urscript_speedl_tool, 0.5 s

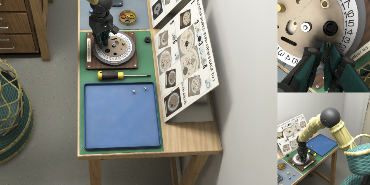R -63 1341 1075, -1 100 1, -83 -1 -56, 13. Camera 1396, 6 85 53, 100 -7 0

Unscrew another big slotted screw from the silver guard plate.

speedl(in_tool([0.008, 0.021, 0.000, -0.02, -0.01, -1.35]), a=5)
rq_move(254)
